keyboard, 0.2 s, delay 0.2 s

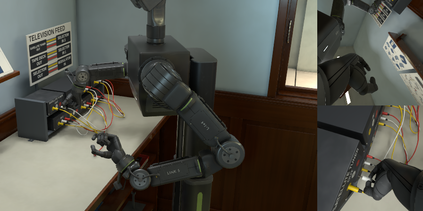R -431 753 1882, -64 64 -43, 27 71 65, 2, tips 15 28 91, 15 47 92, 6 37 56, -8 35 50, -18 34 45. L -200 601 1226, -89 -41 -22, 2 43 -90, 11, tips 14 -23 91, 14 -56 92, 6 -37 63, -8 -34 56, -18 -33 50. Base. Camera 892, 1 36 93, 100 -3 0

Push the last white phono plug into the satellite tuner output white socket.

R> a4 w1 x1
